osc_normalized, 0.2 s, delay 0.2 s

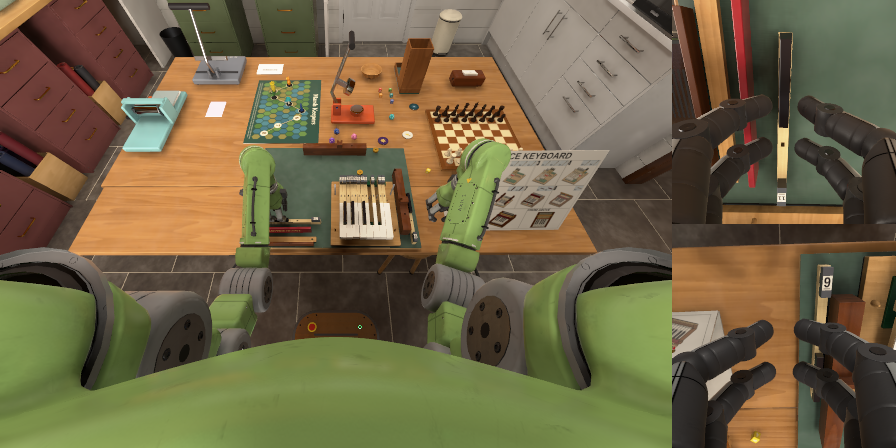R 454 -335 928, 0 0 -100, 0 100 0, 14, tips 18 -15 147, 18 15 147, -18 14 146, -18 -15 147. L 488 200 877, 0 1 -100, 100 0 0, 18, tips 18 17 147, 18 -17 147, -18 -17 147, -18 17 147. Base. Head 0 63. Camera 96 0 1564, 45 0 -89, 0 -100 0

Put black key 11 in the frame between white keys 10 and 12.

[0.000, 0.000, 0.000, 0.000, 0.000, 0.000, 0.78, 0.000, 0.000, 0.000, 0.000, 0.000, 0.000, 0.000, 0.000, 0.000, 0.000, 0.000, 0.000, 0.001, -0.003, -0.087, 0.000, 0.000, 0.000, 0.72, 0.000, 0.000, 0.000, 0.000, 0.000, 0.000, 0.000, 0.000, 0.000, 0.000, 0.000, 0.000, 0.000, 0.000, 0.000, 0.000, 0.000]
